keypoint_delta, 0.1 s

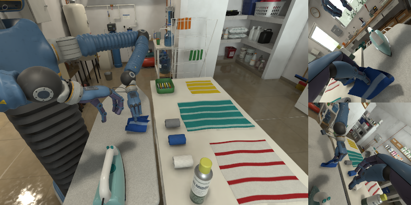R -176 333 430, 18 97 17, 69 -24 68, 37, tips 15 16 144, 23 67 142, 6 68 142, -10 68 138. L -119 525 624, 9 96 -25, -32 27 91, 4, tips 17 -21 145, 15 -42 143, 7 -37 67, -9 -36 58. Camera 1514, -2 55 83, 100 3 0

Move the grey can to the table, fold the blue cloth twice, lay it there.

R500500500t500499500i500499500m500499500r500499500 L485528532509493474506491483t498491500i502510495m500500498r500500500
